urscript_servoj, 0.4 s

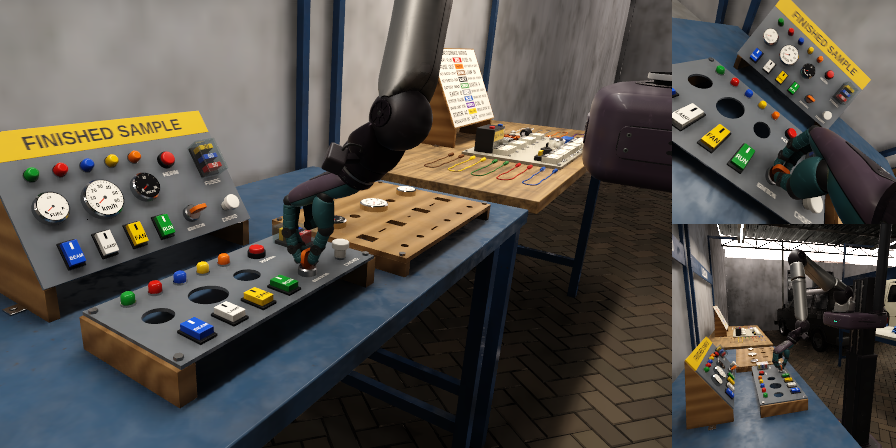R joints -4 59 16 119 27 -40 -22, 480 133 45, 3 1 -100, 100 5 3, 2, tips 14 39 124, 23 56 125, 6 55 125, -10 43 56, -22 42 50. Torso joints 867. Base. Camera 58 682 335, 53 -78 -33, -82 -57 4
servoj([-0.0760, 1.0333, 0.2877, 2.0705, 0.4643, -0.7042, -0.3875])
rq_move(251)
set_thumb([0.014, 0.039, 0.124])
set_index([0.023, 0.056, 0.125])
set_middle([0.006, 0.055, 0.125])
set_ring([-0.010, 0.043, 0.056])
set_little([-0.022, 0.042, 0.050])
set_torso([0.867])
set_base([0.000, 0.000, 0.0000])

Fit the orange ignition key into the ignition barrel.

servoj([-0.0754, 1.0263, 0.2867, 2.0753, 0.4677, -0.6971, -0.3881])
rq_move(238)
set_thumb([0.014, 0.035, 0.124])
set_index([0.023, 0.059, 0.125])
set_middle([0.006, 0.058, 0.125])
set_ring([-0.010, 0.043, 0.055])
set_little([-0.021, 0.041, 0.051])
set_base([0.000, 0.000, -0.0001])
